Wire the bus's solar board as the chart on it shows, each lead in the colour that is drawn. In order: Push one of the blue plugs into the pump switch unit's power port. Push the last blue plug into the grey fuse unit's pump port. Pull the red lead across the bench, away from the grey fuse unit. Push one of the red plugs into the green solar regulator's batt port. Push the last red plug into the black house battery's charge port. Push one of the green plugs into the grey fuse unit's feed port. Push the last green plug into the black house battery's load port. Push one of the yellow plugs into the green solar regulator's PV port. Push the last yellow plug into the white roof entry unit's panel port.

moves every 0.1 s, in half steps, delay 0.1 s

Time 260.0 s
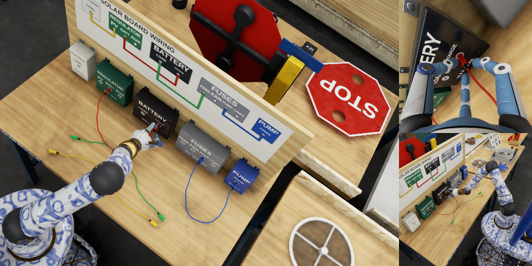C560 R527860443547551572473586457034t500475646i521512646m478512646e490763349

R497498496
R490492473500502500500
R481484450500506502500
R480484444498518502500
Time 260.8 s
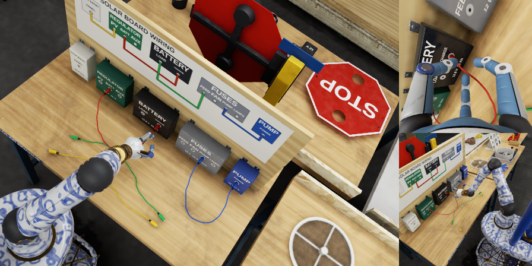C560 R523856426562554557460584464034t500475646i522513646m479513646e481753349

R498496456496538503500
R499496454497540505500
R499496454497540505500
R502498455499538504500
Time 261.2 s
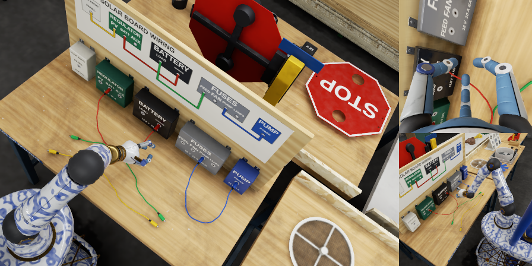C560 R524856416574557536449582475034t500475646i522513646m479513646e475750352

R502500455499538504500
R503500453499540504500
R504500455499540504500
R506502455499538504500
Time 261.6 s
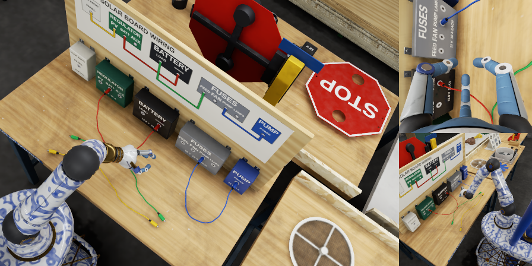C560 R524856405579559515442581490034t500475646i522513646m479513646e472749354

R506502455499538504500
R506502455499538504500
R508504454499538504500
R508506454501538504500
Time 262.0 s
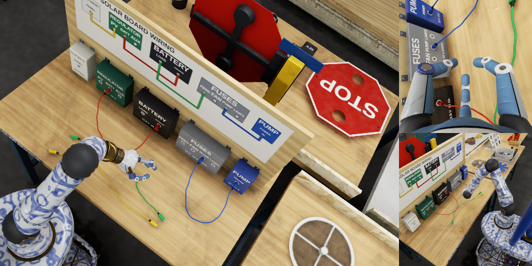C560 R526857395578562492439579506034t500475646i522513646m479513646e472749355

R508506456501538504500
R510506456501538504500
R510508456501538504500
R511510454501538504500
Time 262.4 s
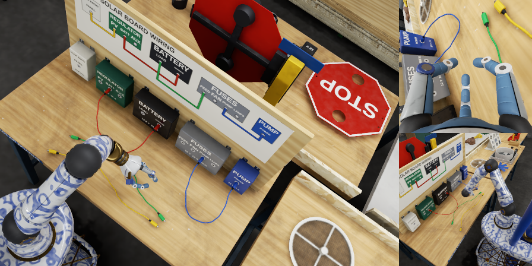C560 R527858385571564472440577524034t500475646i522513646m479513646e475751356

R511510454501538504500
R512512456503538504500
R512516458502536502500
R512520460502536502500
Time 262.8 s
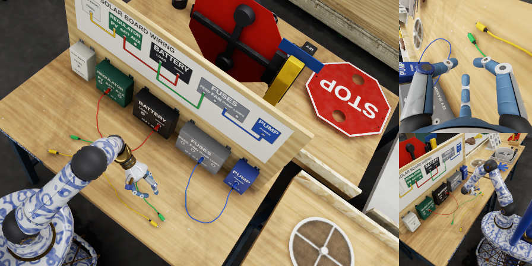C560 R530861374559567454448575541034t500475646i522513646m479513646e479755356

R511522464503534504500
R512524472502526502500
R511526478502518502500
R504516487
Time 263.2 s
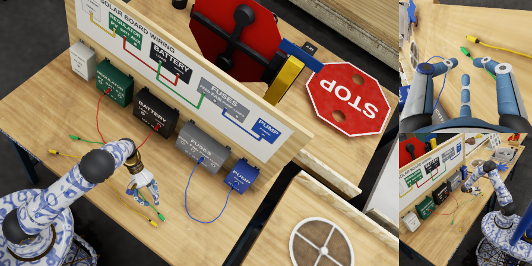C560 R532867368547568445456573552034t500475646i522513646m479513646e484759356

R501504496500502500500
hold
R500500502
R502502498t500502500i499499500m501499500
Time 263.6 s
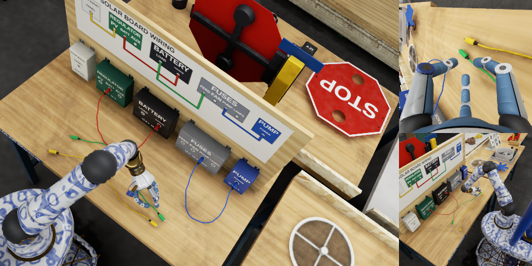C560 R532867367547568444456573553034t500475646i522513646m479513646e484760356

R514510486500498500500t500504500i497498500m503498500
R525520474500496500500
R528530470500494500500t500501500i499499500m501499500
R527534474498494500500t500503499i496498499m504498499e523522491
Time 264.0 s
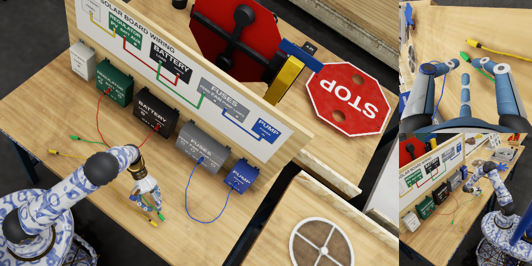C560 R536871363548568445455573552028t500478646i519511646m481511646e487762355

R518532483t500501500i499499500m501499500
R509528493500498500500t500502499i498499499m502499499
R502522498t500504499i494497498m506497498
R498516500t500503501i497499501m503498501
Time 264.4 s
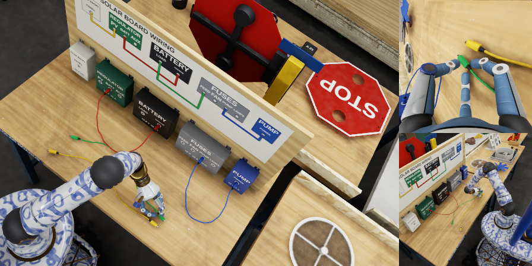C560 R539877361549568446454573550021t500481645i517508645m484508645e490766355

R500516500i498501502
R500514500t500502501i499503502m501503502
R501514496t500505500i497504502m502503502
Rt500501500i497504502m503504502
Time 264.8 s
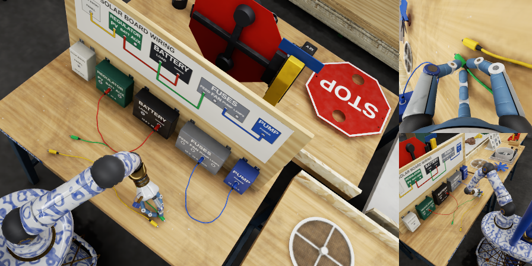C560 R539878361549568446454573550013t500483647i514501644m487501644e491767356

R501512496i497505502
Rt500500499i496504502m503504502
R501502496i500507502m504504502
R502488498m504504502
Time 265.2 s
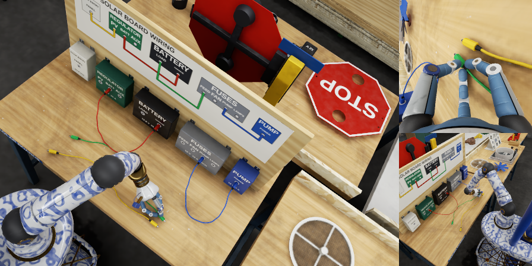C560 R538878361549568446454574550010t500482647i511501645m490501645e491767356

R493466509m505503501
R483448519t500503499i496500499m503501498
R484460516t500506498i491496496m506497496
Rt500506497i489495495m507496495
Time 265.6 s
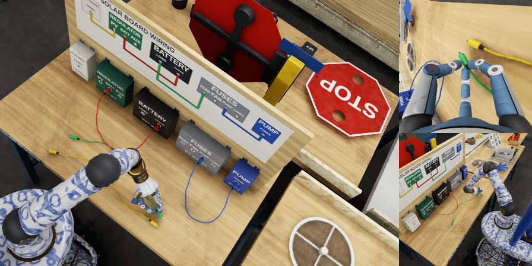C560 R536871364549568446454573550008t500485646i512506646m492503646e486761355

R500498500t500505498
Ri491496496
R498498500500498500500
R501492506500490500500
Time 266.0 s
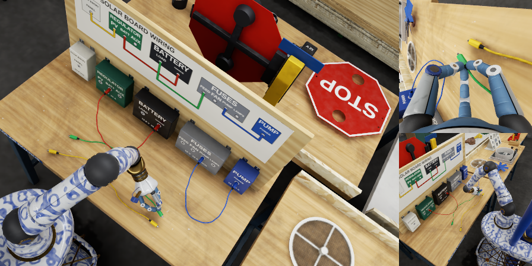C560 R536870364549568446454573550005t500488644i510504646m492502646e486761355

R502484512500480500500m508498496
R501478522500472498500
R502476528500466498500e482476488
R503478532500464500500
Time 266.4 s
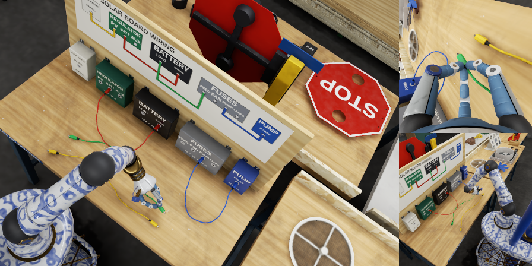C560 R537866368560567457446574540004t500488645i510504646m492502646e482756353

R504482530498464500500
R503486534500462498500
R503488536500462498500
R505490534500464498500
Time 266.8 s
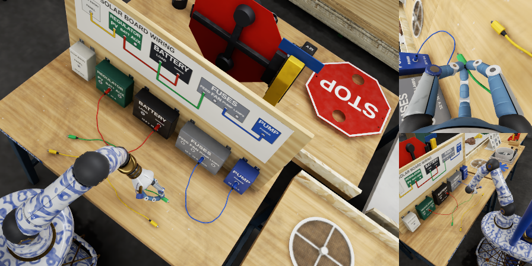C560 R538863376570567474437574523004t500488645i510504646m492502646e479752351

R505490534500464498500
R505492534500464500500
R505492536500464500500
R507494535500462498500
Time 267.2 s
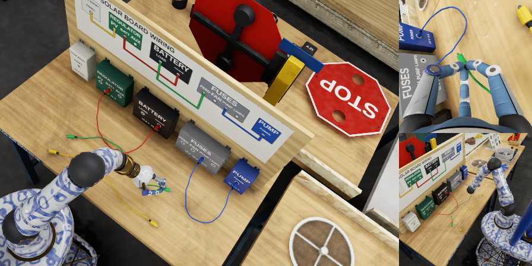C560 R539861384575566493434575505004t500488645i510504646m492502646e477750349

R507494535502462498500
R507496533502464500500
R507496535500464500500
R507496535500462498500
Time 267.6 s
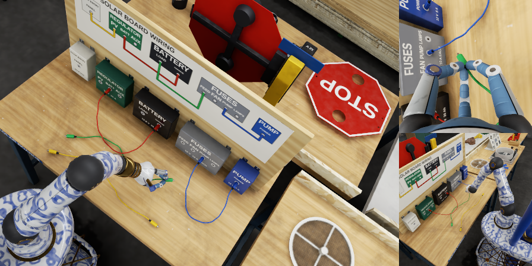C560 R541860392574566514436576488004t500488645i510504646m492502646e477749346

R507496535502462498500
R509498533502462500500
R511498535502464500500
R511498535502464500500
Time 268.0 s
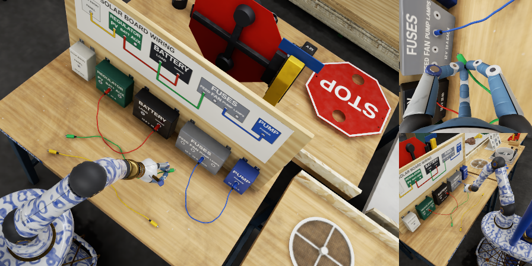C560 R542859401568565534442576471004t500488645i510504646m492502646e480750341

R511500535502462500500
R515500534502462498500
R515502534502462498500
R515502534502462500500
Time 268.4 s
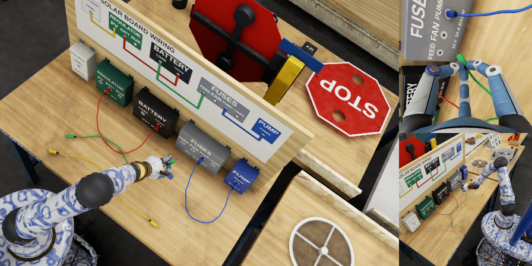C560 R544860409557564552453577457004t500488645i510504646m492502646e486754334

R517500532502464500500
R518502530502466500500
R518502530502470500500
R518502528502478500500
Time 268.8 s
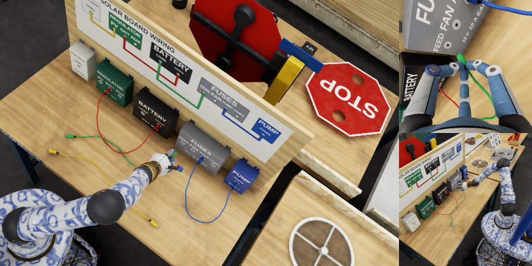C560 R548860416543563564465577447004t500488645i510504646m492501646e494762325

R518502528502488500500
R511502519
hold
R500498500502500500500
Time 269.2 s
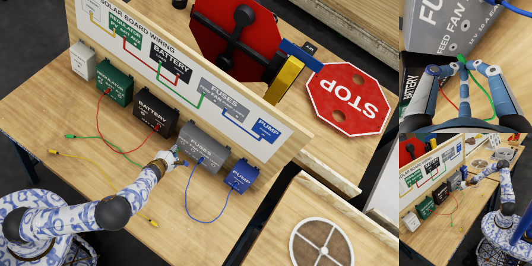C560 R550860420539563567468578446004t500488645i510504646m492501646e497765325

hold
hold
R509500509502496500500
R517500518502494498500
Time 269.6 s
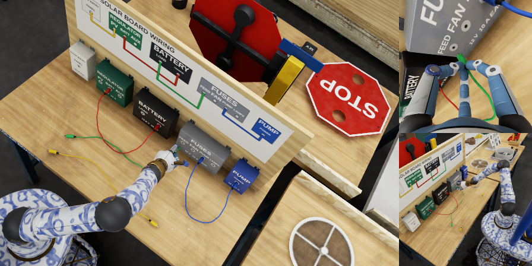C560 R550860421539562568469578446004t500488645i510504646m492501646e498767324

R519500517
R511500517
R508498513502500500500
R507498509
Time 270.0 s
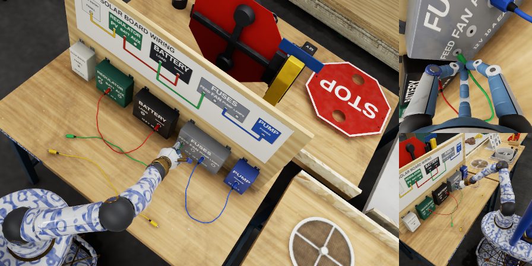C560 R553860424538561569471579446004t500488644i510504646m492502645e500770326

R505500505
hold
hold
R503500504
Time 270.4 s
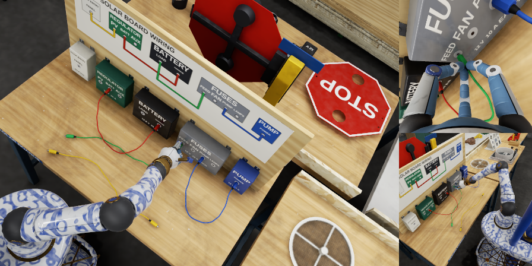C560 R554860424538561569471579446004t500489644i510504646m492502645e500770326

Rt500503499i490495495m510497495
R503498510t500508496i484492490m516494490
R504498514t500510495i481490488m519492488
R509498519
R513496522
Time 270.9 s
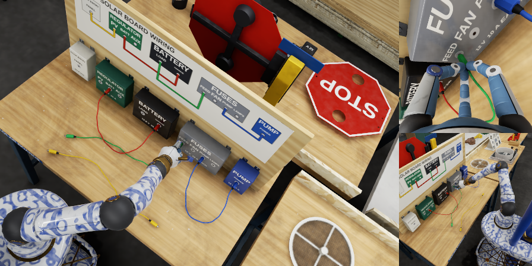C560 R554860426538561569471579446002t500492643i509506646m492502645e500770327

R516496524
R516496524
R516496524
hold
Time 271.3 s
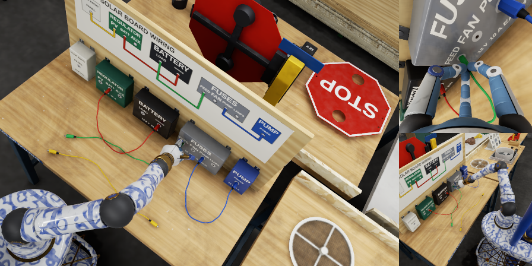C560 R555859427537562569470578446002t500495642i508509646m491506646e500770329

Rm520488487
hold
R509500521t500502499i484487489m518489489
R504502512t500499500i487489492m515491491
R498502502t500497501i489490494m513492493
R493504495t500497502i491491495m511494495
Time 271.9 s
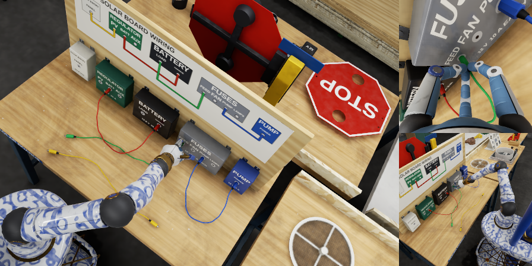C560 R555859427538562569470579446002t500493642i509507646m491504646e500770328

R493502493t500498502i492493496m509496496
R493502495t500498501i492495496m508497496
Rt500499501i493497497m507499497
hold
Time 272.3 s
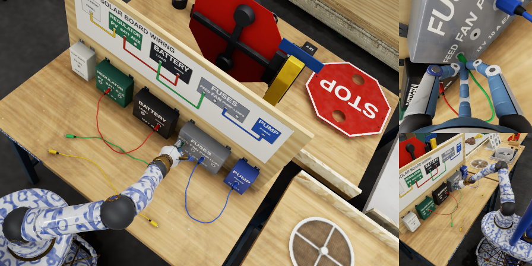C560 R554860426538561569471579446004t500490645i510504647m492501646e500770327

Ri492498497
hold
Rt500497501i497500498m502502499
R497500496t500490501i505505499m493507500
Rt500486501i511508499m487511500
Rt500489501i511509500m487511501
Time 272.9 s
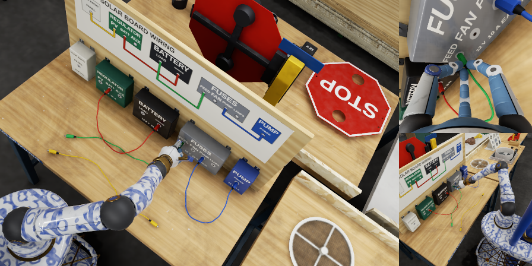C560 R554860425538561569471579446016t500481646i514507646m487506646e500770326

Ri508506501
Rm496503500
hold
R496498499
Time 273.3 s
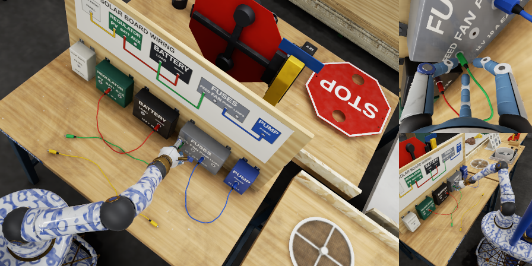C560 R554860425538561569471579446034t500475647i521513647m478513646e500770326

R476490487
R454480476498496500500
R444480478498482500500
R441488486498468502500
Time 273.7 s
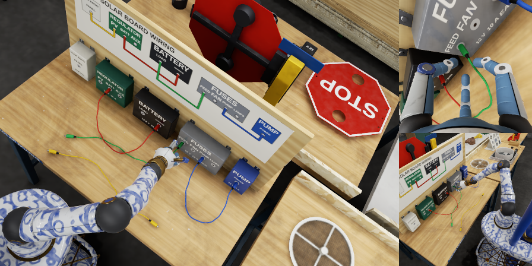C560 R545857422534562571474579444034t500475647i521513647m478513646e497766321

R445494494498462502500
R443494500498462502500
R442496502500462502500
R442496504500460502500
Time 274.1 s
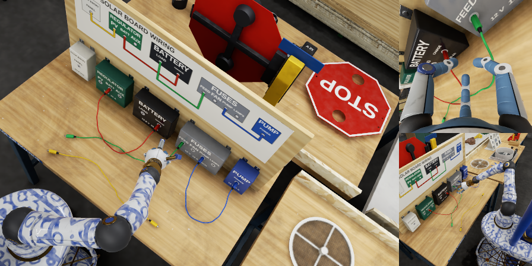C560 R532856421514563577489578438034t500475647i522513647m478513646e499772309

R444498506498460500500
R445500508498460500500e519548475
R443500510498460502500
R445500510498462502500
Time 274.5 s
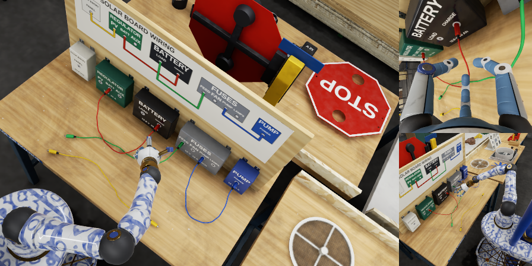C560 R520855423491564577508577437034t500475647i522513647m478513646e503781304

R443502512498462500500
R443504512498462500500
R443502512498462500500
R443502512498462500500e517536522
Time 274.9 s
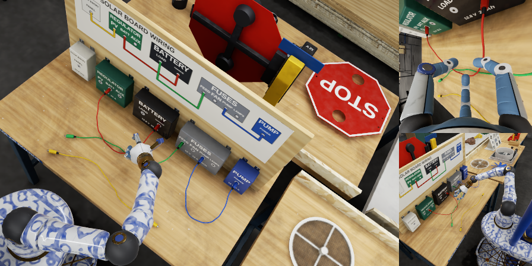C560 R507856425471565570525576440034t500475647i522513647m478513646e506787307

R443504514498462500500e518536528
R443506514498462500500
R444504516500462500500
R444504516500462500500
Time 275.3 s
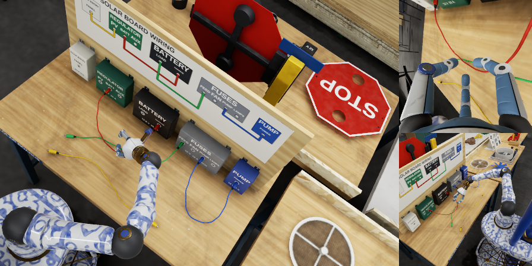C560 R494856427453566559542575449034t500475647i522513647m478513646e509793314

R444506516498462500500
R444508516498462500500
R444508516498462498500e508524555
R444508518498462498500e505522560
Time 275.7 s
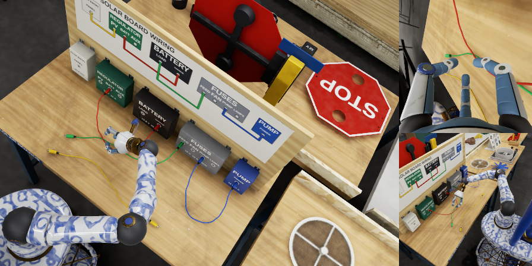C560 R481858430439567542555575462034t500475647i522513647m478513646e511797325

R444510518498462498500
R444512518500462498500
R444514516500462498500
R446516516500462498500
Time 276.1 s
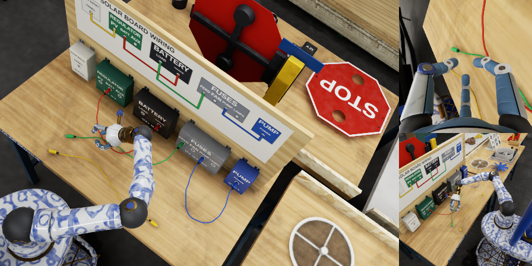C560 R469861433430568523564574479034t500475647i522513647m478513646e511800339

R448518518498464500500e488524572
R450522515498466500500e487528565
R459526512500474498500
R469526509502482498500
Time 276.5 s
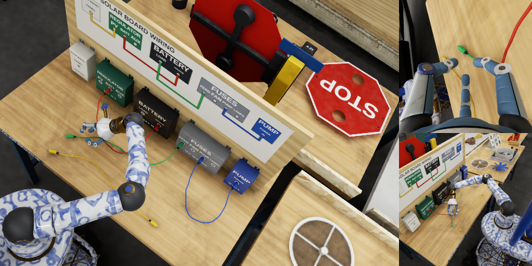C560 R459866436427568505568573495034t500475647i522513647m478513646e508805353

R482516505
R496506501500498500500
hold
hold
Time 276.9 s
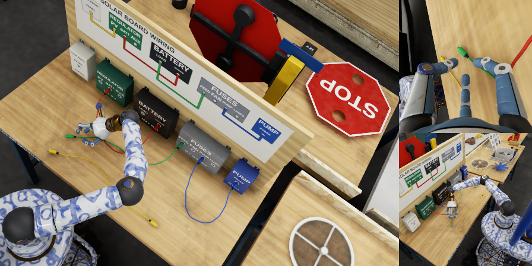C560 R456868436427568503568573498034t500475647i522513647m478513646e507807356

R480506501500498500500t500503500i497498500m502499500
R462514503500496500500t500504500i496497500m504498500
R456522506500496500500
R462526503500496500500t500503499i496498498m503498499
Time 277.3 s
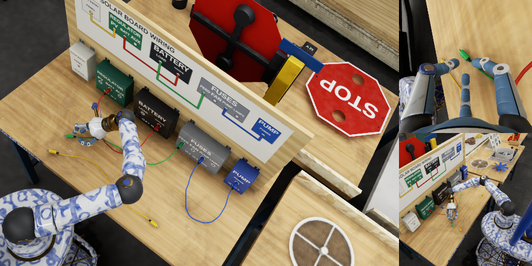C560 R450871437427568501568573499027t500479647i518511647m481511646e506807358

R476528501t500506497i492495496m507496497e497516508
R488526500t500503500i498499500m501499500e499518506
R496520501t500503501i498499501m502499501e500516502
R500516500i500500502m501499502
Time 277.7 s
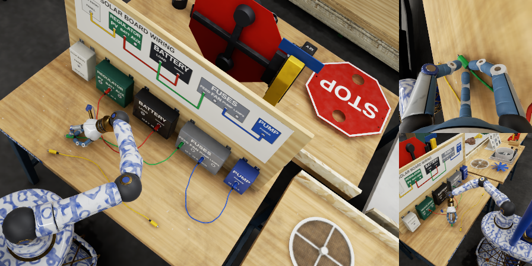C560 R447876437427568500568573500017t500483646i514507645m485507645e506811360

R500514500t500504501i498500502
R498516500t500505500i498501502m503502502
R498514500t500501500i497502502m503503502
R498514500t500500499i501505501m504503501
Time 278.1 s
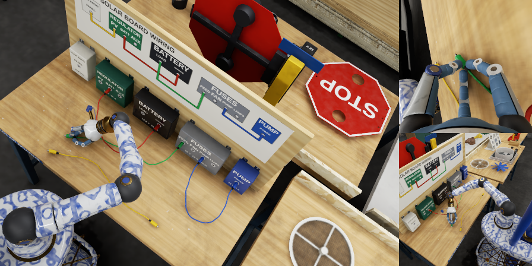C560 R447877437427568500568573500011t500484648i512502646m487502645e506811360

Rm505503501
Rm505503501
R496502501m502505501
R498488500t500505498i497504500m503504499
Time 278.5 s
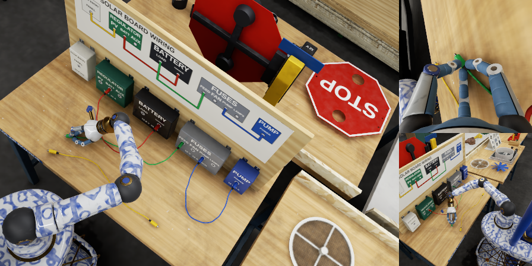C560 R447877437427568500568573500010t500483647i512502645m491501646e506811360

R512466500t500507497i493501498m505501497
R526448500m506499497
R522460499m506498497e503486492
R508484501
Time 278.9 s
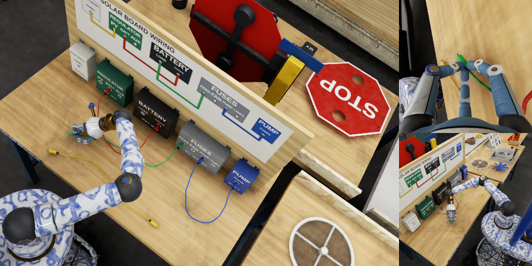C560 R451869437427568500568573500006t500488645i511505645m491504645e506807358

hold
Ri494498497
R502498500500502500500i493497497m507498497
R506492499500512500500
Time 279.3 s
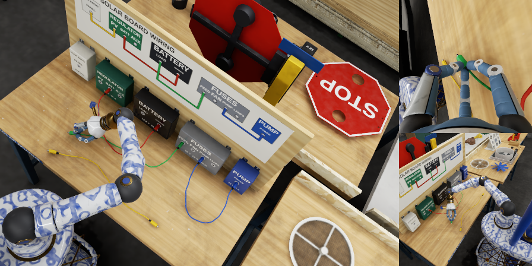C560 R451869437427568501568573500006t500488645i511505645m491503645e506807358

R512484498500522500500t500503499
R521478495500532500500
R527478494500536502500
R531480493500538502500t500503499
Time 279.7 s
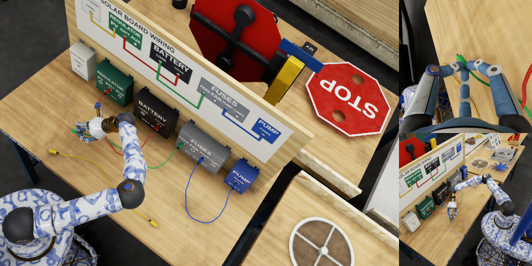C560 R455865437429568516567573485006t500488645i511505645m492503645e509802349

R533484493500538502500t500502499i494498497m506498497e511480438
R533486493500538502500e508480440
R533488493502540502500e504474441
R533490493502540500500e500472445
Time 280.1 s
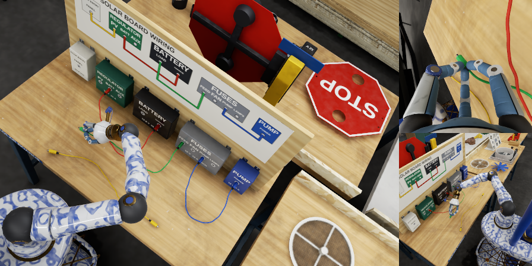C560 R462862436435567536559574467006t500488645i511505645m491503645e510797336

R533490493500538500500t500503499i493497497m507498497
R533492493500538502500
R534494495502538502500
R536494497502538500500i492497497
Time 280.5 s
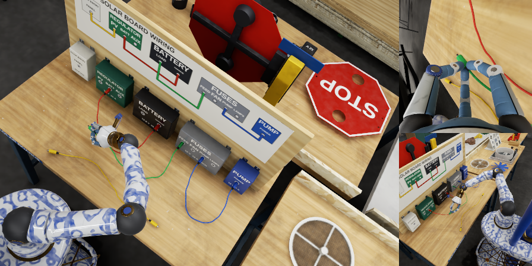C560 R470860436448567553546575452005t500488645i511505646m492503646e509790326

R536494497500538500500i494498497m506498497
R532496499500538500500t500504498i492497496m507497496
R532496499502540500500m508497496
R533496501502540500500t500503499i494498497m506498497
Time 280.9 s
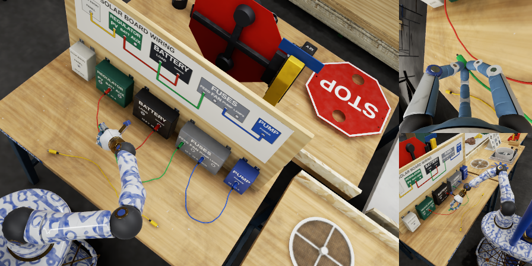C560 R478859436465566566530575441005t500489645i510505646m491503646e505779323

R535496503502538500500
R533498507500538500500
R532500510500538500500
R532500510502538500500m507498497
